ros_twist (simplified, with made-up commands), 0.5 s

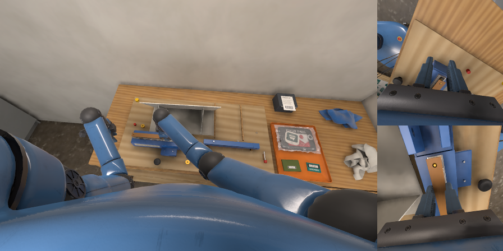R 445 158 917, 0 0 -100, -100 0 0, 24. L 396 436 962, 0 0 -100, 94 34 0, 31. Base. Camera 93 6 1749, 46 4 -89, 9 -100 0

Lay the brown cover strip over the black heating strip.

right_twist: {linear: {x: 0.001, y: 0.001, z: -0.035}, angular: {x: 0.00, y: 0.00, z: -0.02}}
right_gripper: {position: 0.000}
left_twist: {linear: {x: 0.000, y: 0.000, z: 0.000}, angular: {x: 0.00, y: 0.00, z: 0.00}}
left_gripper: {position: 0.031}
cmd_vel: {linear: {x: 0.000, y: 0.000}, angular: {z: 0.000}}
